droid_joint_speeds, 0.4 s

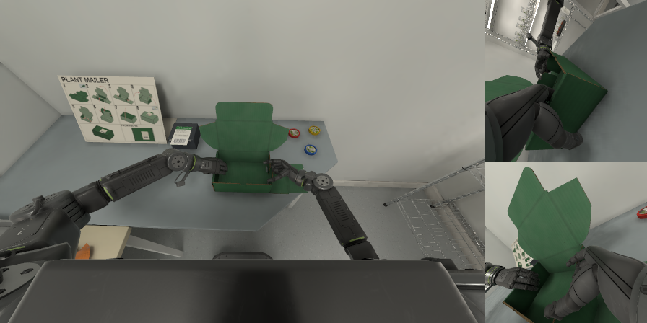R joints -1 24 -12 91 103 -47 -2, 457 -99 76, -10 97 -20, 99 10 -4, 51, tips 14 -6 103, 13 80 105, 5 36 62, -8 34 56, -18 33 50. L joints 38 48 -66 99 83 -38 -68, 471 113 34, 34 -11 -93, 6 99 -10, 51, tips 13 -8 104, 17 -71 105, 3 -71 105, -11 -71 102, -23 -73 92. Torso joints 778. Base. Head 0 56. Camera 123 1 636, 56 0 -83, 0 -100 0

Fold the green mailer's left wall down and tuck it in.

[0.00, 0.00, 0.00, 0.00, 0.00, 0.00, 0.00, 0.36, 0.000, 0.000, 0.000, 0.000, -0.005, 0.003, 0.000, 0.000, 0.000, 0.000, 0.000, 0.000, 0.000, 0.000, 0.000, 0.18, 0.11, 0.09, 0.34, -0.17, -0.22, 0.57, 0.00, 0.000, 0.040, -0.002, 0.000, -0.033, 0.000, 0.000, -0.037, 0.003, 0.001, -0.039, 0.001, 0.000, -0.032, -0.015, 0.001, 0.000, 0.000, 0.000, 0.00, 0.00]
